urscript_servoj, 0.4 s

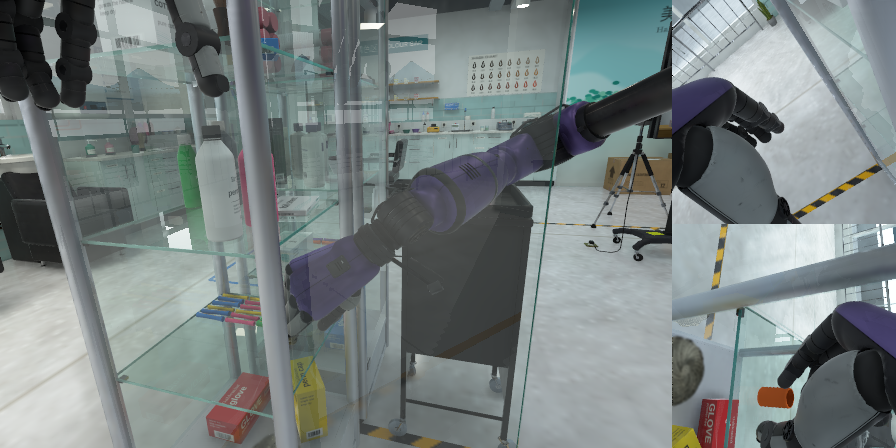R joints 58 52 -79 103 23 -43 8, 838 -358 89, 46 -34 -82, 59 81 -1, 33, tips 26 40 218, 27 123 220, 11 76 130, -17 70 116, -38 69 104. L joints 98 8 -67 79 53 -98 62, 873 -29 589, 0 0 -100, -100 0 0, 168, tips 26 19 216, 37 -182 218, 7 -183 219, -22 -184 213, -49 -181 180. Torso joints 407. Camera 544 287 540, 31 -91 -28, -95 -31 -4
servoj([1.0106, 0.9010, -1.3764, 1.8009, 0.4084, -0.7418, 0.1333]) # right
rq_move(205) # right
set_thumb([0.026, 0.040, 0.218]) # right
set_index([0.027, 0.123, 0.220]) # right
set_middle([0.011, 0.076, 0.130]) # right
set_ring([-0.017, 0.070, 0.116]) # right
set_little([-0.038, 0.069, 0.104]) # right
servoj([1.7099, 0.1354, -1.1723, 1.3811, 0.9295, -1.7147, 1.0799]) # left
rq_move(0) # left
set_thumb([0.026, 0.019, 0.216]) # left
set_index([0.037, -0.182, 0.218]) # left
set_middle([0.007, -0.183, 0.219]) # left
set_ring([-0.022, -0.184, 0.213]) # left
set_little([-0.049, -0.181, 0.180]) # left
set_torso([0.407])

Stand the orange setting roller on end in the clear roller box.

servoj([1.0174, 0.8881, -1.3767, 1.7657, 0.4235, -0.7031, 0.1160]) # right
set_ring([-0.018, 0.070, 0.116]) # right
set_little([-0.037, 0.069, 0.104]) # right
servoj([1.7108, 0.1339, -1.1725, 1.3768, 0.9314, -1.7160, 1.0766]) # left
